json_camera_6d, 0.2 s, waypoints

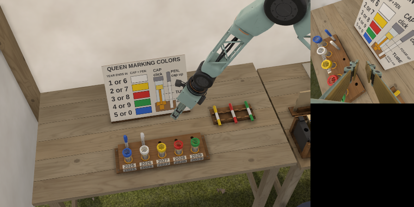R 103 43 1745, -29 47 83, 51 -66 55, 29. Base. Camera 1540, -6 -63 -77
{"arm": {"position": [0.103, 0.043, 1.745], "rotation": [-0.811, -0.584, 0.042, 0.506, -0.663, 0.552], "gripper": 0.029}, "base": [0.000, 0.000, 0.000]}

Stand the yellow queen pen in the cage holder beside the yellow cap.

{"arm": {"position": [0.134, 0.021, 1.758], "rotation": [-0.790, -0.572, 0.220, 0.592, -0.619, 0.516], "gripper": 0.029}, "base": [0.000, 0.000, 0.000]}
